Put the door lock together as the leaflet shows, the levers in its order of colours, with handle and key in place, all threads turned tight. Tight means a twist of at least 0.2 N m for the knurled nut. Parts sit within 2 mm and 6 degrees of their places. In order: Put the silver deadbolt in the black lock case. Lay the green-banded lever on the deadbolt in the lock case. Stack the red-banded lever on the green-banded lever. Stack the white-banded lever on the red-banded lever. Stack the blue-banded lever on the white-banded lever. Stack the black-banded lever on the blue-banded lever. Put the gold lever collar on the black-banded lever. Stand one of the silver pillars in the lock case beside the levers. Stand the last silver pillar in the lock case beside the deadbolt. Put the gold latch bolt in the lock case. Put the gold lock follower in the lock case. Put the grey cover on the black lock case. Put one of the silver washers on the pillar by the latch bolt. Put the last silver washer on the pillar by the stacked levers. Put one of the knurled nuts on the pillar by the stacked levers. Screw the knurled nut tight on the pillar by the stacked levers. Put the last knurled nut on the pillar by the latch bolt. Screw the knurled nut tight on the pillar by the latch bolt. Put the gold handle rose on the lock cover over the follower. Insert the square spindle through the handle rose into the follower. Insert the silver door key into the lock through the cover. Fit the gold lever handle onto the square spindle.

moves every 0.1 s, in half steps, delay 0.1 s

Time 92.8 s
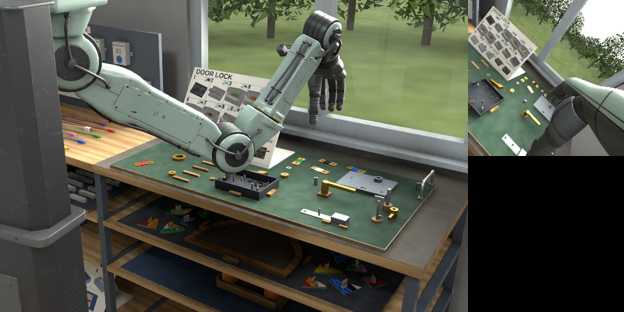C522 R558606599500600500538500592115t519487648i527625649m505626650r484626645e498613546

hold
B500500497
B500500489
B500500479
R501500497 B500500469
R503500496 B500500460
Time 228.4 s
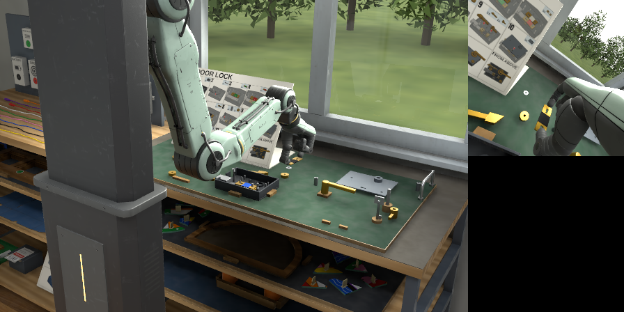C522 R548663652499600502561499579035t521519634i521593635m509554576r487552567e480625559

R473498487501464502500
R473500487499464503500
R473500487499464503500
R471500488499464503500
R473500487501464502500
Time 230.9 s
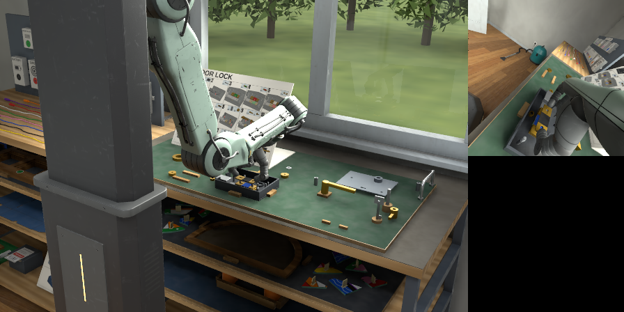C522 R512671635496600496416499555035t519519634i521593635m509554576r487552567e485623562

hold
hold
R499500498498502501500
R499500498496504502500
R499504498
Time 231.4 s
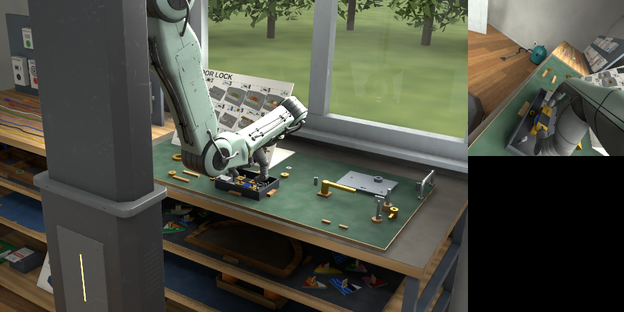C522 R512672635496600495417499555035t519519634i521593635m509554576r487552567e485623562

R500506500
R500508500
R500508500
R500510500
R500512500
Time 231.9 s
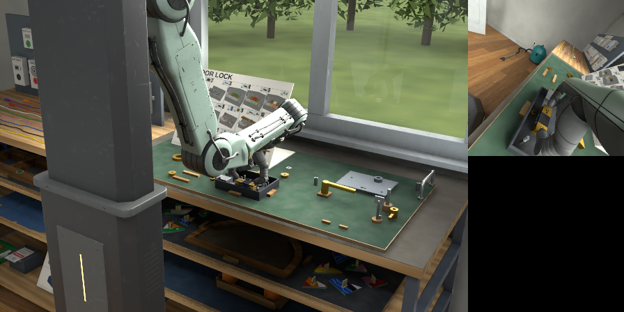C522 R512673635495600494417499556035t520519634i521593635m509554576r487552567e485623562

hold
hold
hold
hold
R500496500t500507499i501493499
R500490500t501500500i500499500
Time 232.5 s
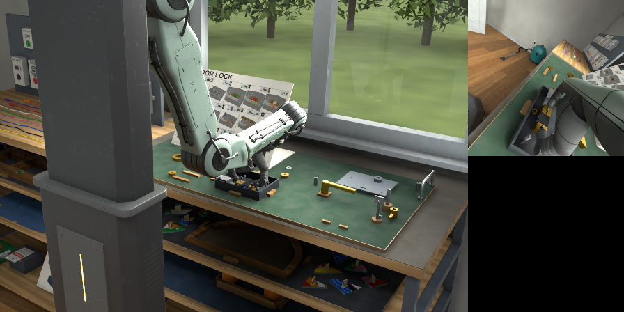C522 R512675635495600494417499556035t520519634i521593635m509554576r487552567e485623562

R500482500t500499501i500501501
R500476500t499499502i499501502
R500466500498500501500t499498504i499502504m500500501r500499501
R500462500i499503505m500499506r500498506
R500476500t500499503m500500507
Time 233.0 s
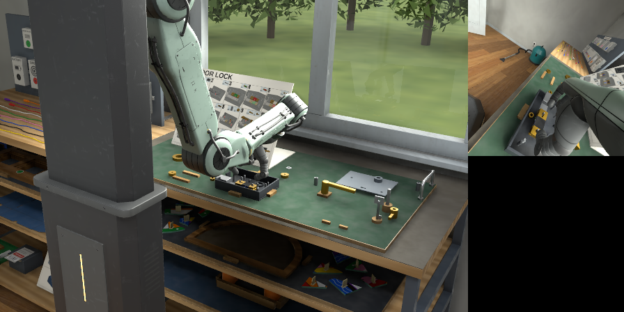C522 R512668635495600494417499556038t519518637i520595639m509554577r487552567e485623562

Rt501499502m499500507r500499506
Rm499500507r500499506
Ri500499500m500499506r500499506
R498498501500502500500t501502496i501498497m500499505r500499505
R485492510502514499500t502505490i502495492r500499503
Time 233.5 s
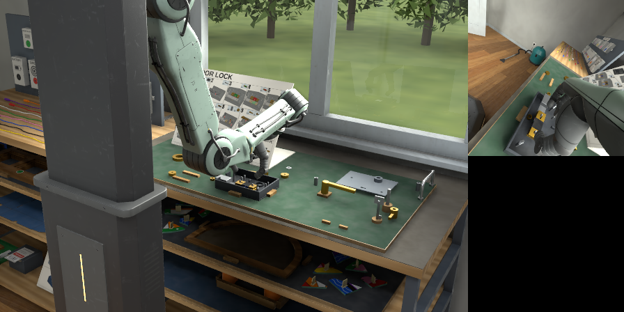C522 R511666635495600494417499556039t520517640i519597641m508553588r487549578e486623563

R470488520502526499500t502508489i502492489
R466490522502534499500t501510493i502491493
R468494521502536499500t501510497i502490496
R472498519504536498500t500508499i501494499
R473500518503538496500i500495500
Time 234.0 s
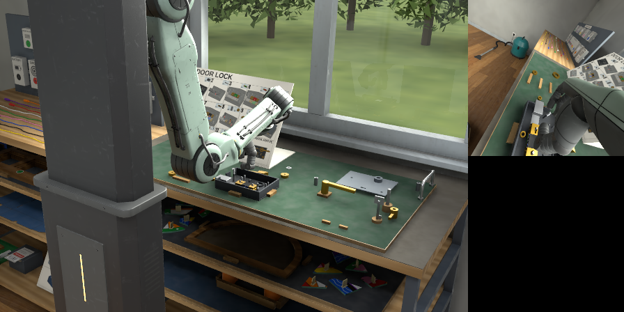C522 R504664640495600496436500577020t522529629i523584630m508552590r487548580e479625558

R471502518501538497500t500503500i500496500
R472504519502536499500t500499500
R473504518504536498500t501500500
R473506518503536496500t500498500
R473508517503536496500t501503499i501495499m500500498r500500498
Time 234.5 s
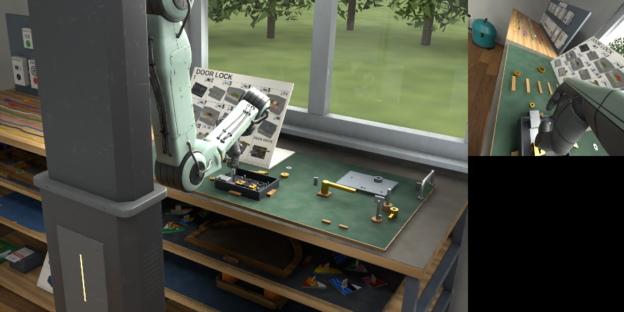C522 R497665645496600499463500593015t522532629i523579630m508552590r487548580e470627549

R473510517501536497500t500502500i500499500m500500499r500501500
R473512518501536497500t500503499i500497499m500500499r500500499
R473514518501536497500t500500501i500502501m500500501r500500501
R473522518501538497500
R475528517501536497500
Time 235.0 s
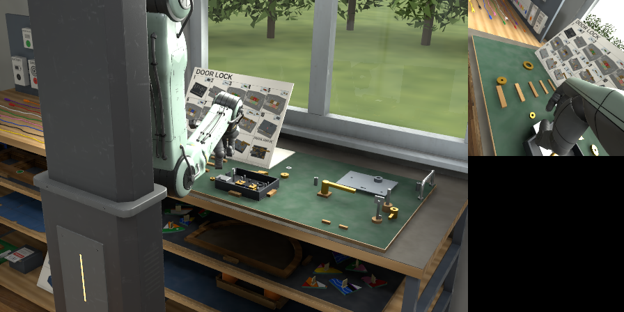C522 R490668650498600500498500600011t523535628i524577630m508552589r487549579e465628542

R481534512501526497500
R488534506502514499500
R495522503502506499500
hold
R500500500
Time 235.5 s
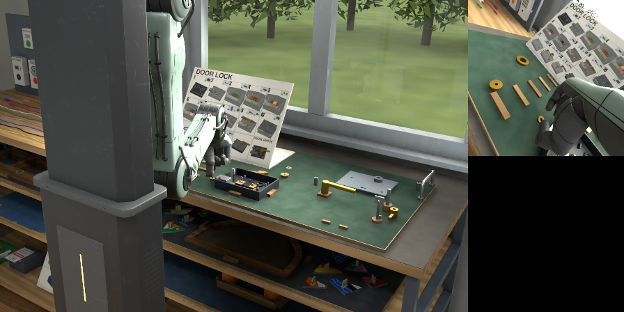C522 R486675653500600500519500598012t523534629i524578631m508552589r487548580e463628540

hold
R500502500
R500516500
R501530502
R501532502
R500526500
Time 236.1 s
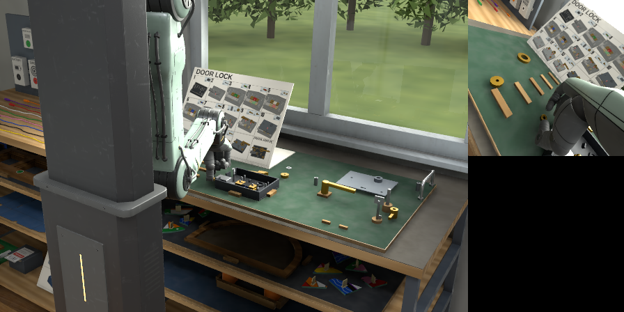C522 R486680653500600500518500598012t523534629i524578631m508552589r487548580e463628539

R500514500
hold
hold
Rt500504500i500497501
Rt500505500i500496501
Ri500495501
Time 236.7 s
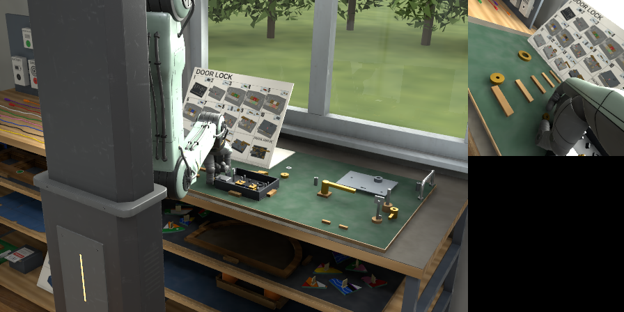C522 R486682654500600501518499598011t523535629i524578630m508552589r487548580e463628539

Ri500495500
Ri500495500
Rt500501500i501496501
Rt499502500i500496501
Rt500500499i500499500
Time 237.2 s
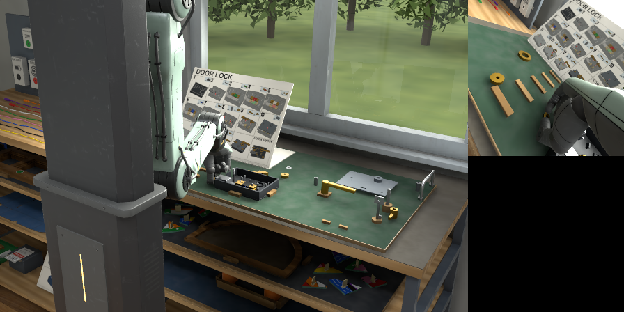C522 R486682654500600501518499598003t523539629i524570630m508552589r487548580e463628539

Rt500504497i500496497m500500497r500500497
Rt501508495i501492495m500500496r500500496
R501500497t501509496
R499494498t501510496i502490496m500500496r500500497
R500488500m500500496r500500497
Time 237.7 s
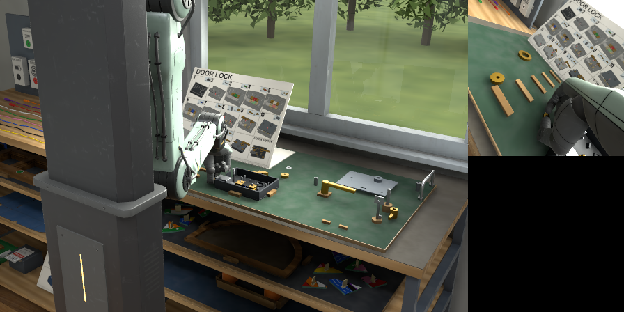C522 R486682653500600501518499598002t522540627i524569629m508552586r487548576e463628539

R500484500m500500496r500500497
R500482500i502490495m500500496r500500497
R500478500m500500496r500501497
R500482500
R500492500m500501497r500501497
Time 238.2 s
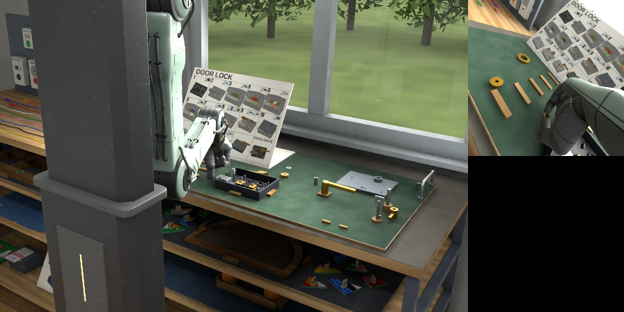C522 R486678653500600501518499598001t523540628i525569630m508553580r487549572e463628539

hold
hold
R508476494t501510496m500501499r500502498
R520452487
R540448472503500501500
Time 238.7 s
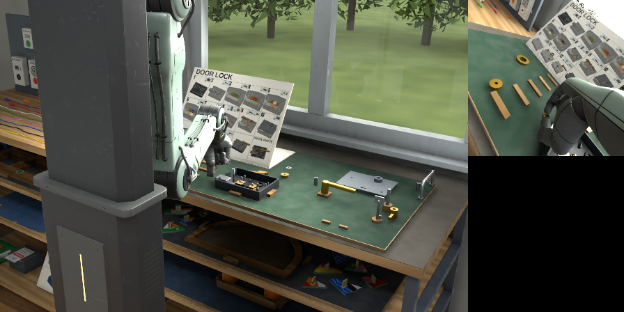C522 R486675653500600501518499598002t523540628i525569631m508554577r487550568e463628539

R557456459505500502500
R572472449504500500500
R580488445504500500500
R576502447504500500500
R567514451504500500500
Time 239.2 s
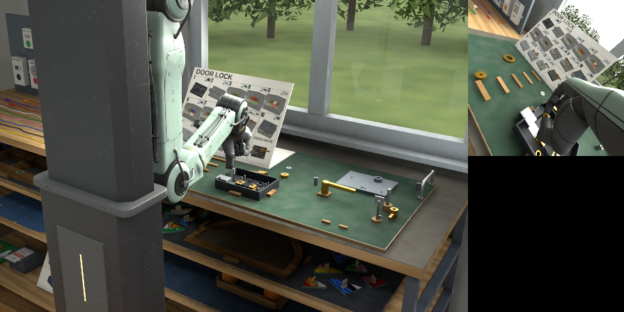C522 R500665643500600505518495598002t523540628i525569631m508554576r487552567e461628535

R555524462
R542532472502502499500
R527534482
R513530491
R504518495
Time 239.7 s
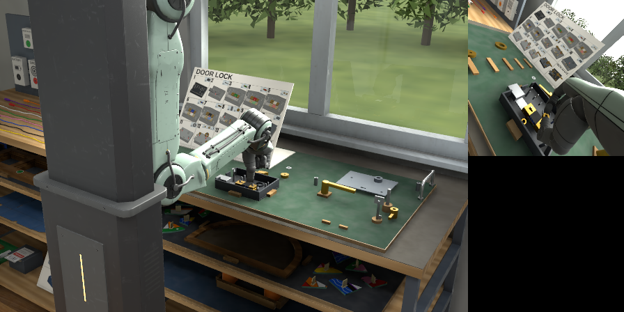C522 R516671632499600509519492598002t523540628i525569631m508554576r487552567e459628533

hold
R500500500
hold
hold
Rt502510496i501489493
R500502500
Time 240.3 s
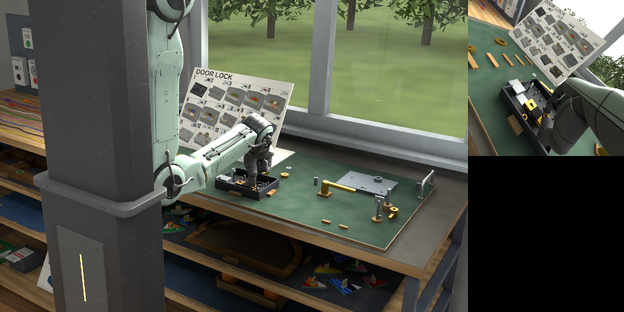C522 R517673632500600508519492598002t523540628i525569631m508554576r487552567e459628533

R500504500
R500506500
R500506500
R500506500
hold
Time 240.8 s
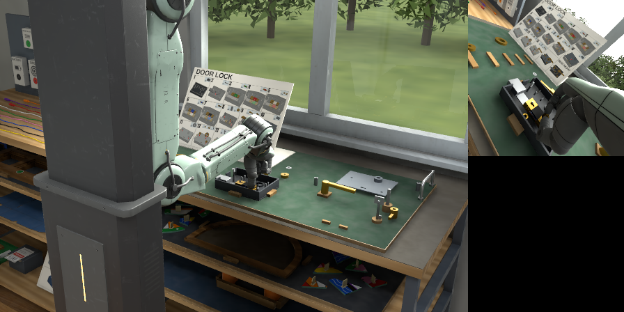C522 R517674632500600508519492598002t524540629i524569630m508554576r487552567e459628533

hold
hold
Rt500505498i501495497
Rt500500499i500499500
Rt500499500i500501500
Rt500499500
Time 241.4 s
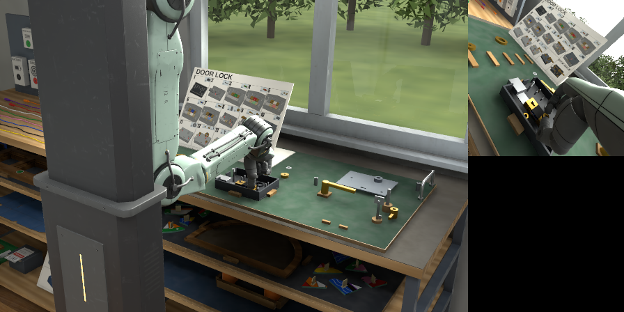C522 R517675632500600508519492598003t523540628i524568630m508554576r487552567e459628533

Rt500498500i500502500
Ri499505500m500499505r500498505
Rt499499500m500498509r500497508
Rt499500500m500498509r500498509
R500496500m500500507r500499507
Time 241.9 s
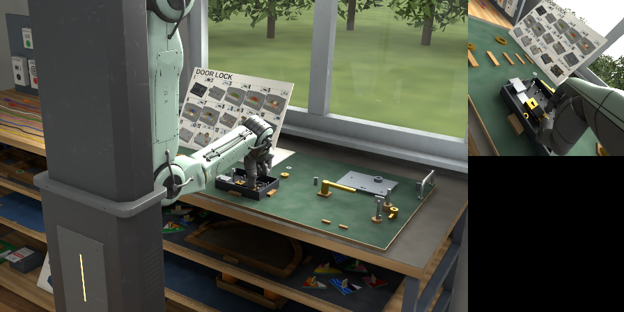C522 R517675632500600508519492598006t523538628i524574630m508552583r487549573e459628533

R500486500m500500503r500500505
R500476500t500501500m500500503
R500470500
R500474500m500500502
hold
